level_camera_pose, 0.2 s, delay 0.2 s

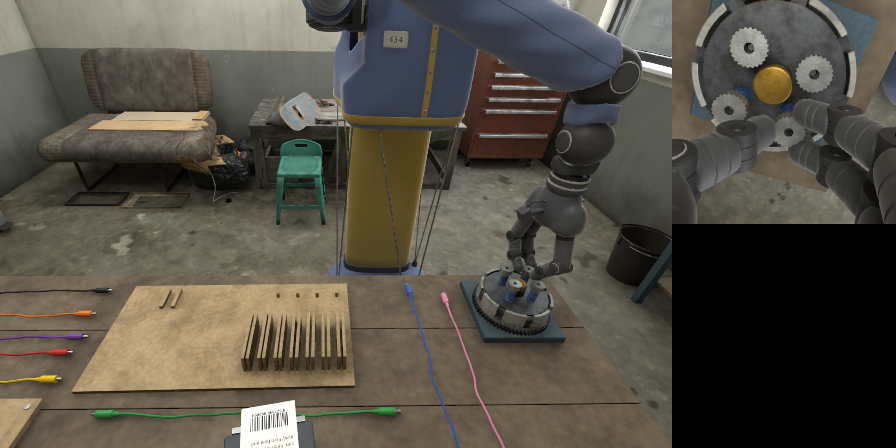R 401 464 527, 1 100 -1, -26 1 96, 9, tips 0 -17 176, 15 15 177, -15 14 178. Base. Camera 579, 1 57 82, 100 -1 0
R600616382501600499474501596009t500500500i500500500m500500500 B500500500

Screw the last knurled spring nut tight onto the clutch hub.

R600616382501600499546501589000t500520490i500486495m500485494
